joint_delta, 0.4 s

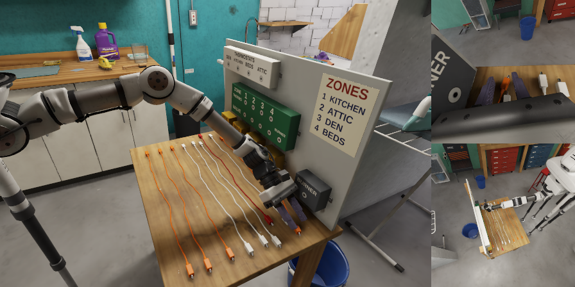R joints -7 101 146 65 141 -31 -68, 897 -290 39, 21 -78 -59, -97 -25 -2, 37. Torso joints 607. Base. Camera 494 -615 585, 34 78 -52, 91 -40 0

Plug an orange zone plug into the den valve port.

R447525467564478522537501 B500500500
